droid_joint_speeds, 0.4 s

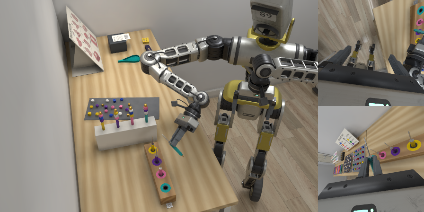R joints 83 63 -98 129 20 -88 -40, 489 -299 186, 77 -37 -52, -63 -53 -56, 12. L joints 116 7 -89 81 -65 98 -104, 402 -33 340, 0 0 -100, 0 -100 0, 110. Torso joints 464. Base. Camera 1224 -125 1113, -69 -21 -69, -28 96 -2

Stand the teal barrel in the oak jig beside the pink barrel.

[0.02, -0.62, -0.40, -0.81, -0.59, 0.06, -0.72, 1.00, 0.00, 0.00, 0.00, 0.00, 0.00, 0.00, 0.00, 0.00, 0.000, 0.000, 0.000, 0.000]
